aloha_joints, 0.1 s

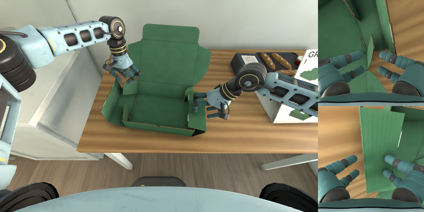R joints 72 70 -80 123 -88 67 149, 406 -175 61, 6 38 -92, 14 91 39, 54, tips 19 -35 118, 19 35 117, -19 35 118, -19 -35 117. L joints 100 24 -111 64 -64 86 99, 545 148 90, -19 -7 -98, 44 88 -15, 28, tips 19 23 109, 19 -22 108, -19 -22 108, -19 22 108. Torso joints 668. Base. Head 0 56. Camera 123 0 516, 56 0 -83, 0 -100 0
[1.752, 0.414, -1.930, 1.118, -1.126, 1.505, 1.723, 0.25, 0.019, 0.023, 0.109, 0.019, -0.022, 0.108, -0.019, -0.022, 0.108, -0.019, 0.022, 0.108, 1.254, 1.225, -1.400, 2.153, -1.531, 1.172, 2.599, 0.48, 0.019, -0.035, 0.118, 0.019, 0.035, 0.117, -0.019, 0.035, 0.118, -0.019, -0.035, 0.117, 0.668, 0.000, 0.000, 0.000, 0.002, 0.977]

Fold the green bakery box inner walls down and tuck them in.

[1.680, 0.271, -1.957, 0.938, -1.114, 1.604, 1.677, 0.25, 0.019, 0.023, 0.110, 0.019, -0.023, 0.109, -0.019, -0.023, 0.109, -0.019, 0.022, 0.109, 1.250, 1.217, -1.410, 2.146, -1.552, 1.178, 2.603, 0.46, 0.019, -0.035, 0.118, 0.019, 0.037, 0.116, -0.019, 0.042, 0.118, -0.019, -0.035, 0.118, 0.667, 0.000, 0.000, 0.000, 0.003, 0.977]
